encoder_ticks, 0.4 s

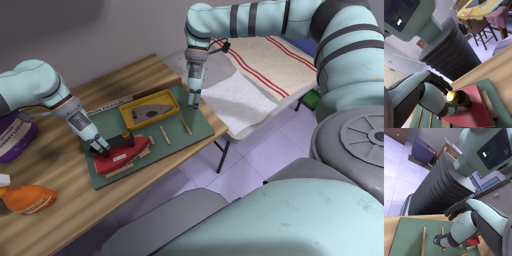R joints 73 67 -79 96 156 -98 -75, 396 -236 179, 0 0 -100, -78 63 0, 44, tips 12 11 105, 18 68 105, 4 68 105. L joints 83 38 -89 80 154 -93 -78, 412 77 137, 1 1 -100, 91 42 1, 30, tips 13 -18 105, 18 -61 106, 3 -60 105. Torso joints 307. Base. Camera 89 -36 620, 43 -27 -86, -49 -87 3
2884,2815,1148,3139,3824,933,1192,44,12,11,105,18,68,105,4,68,105,2993,2479,1031,2964,3805,988,1157,30,13,-18,105,18,-61,106,3,-60,105,307,0,0,2048

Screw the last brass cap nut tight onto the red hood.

2883,2814,1148,3137,3824,932,1191,45,12,11,105,18,69,106,4,68,105,2936,2643,1050,3180,3550,1427,1511,31,13,-18,105,18,-61,106,3,-60,105,307,0,0,2048
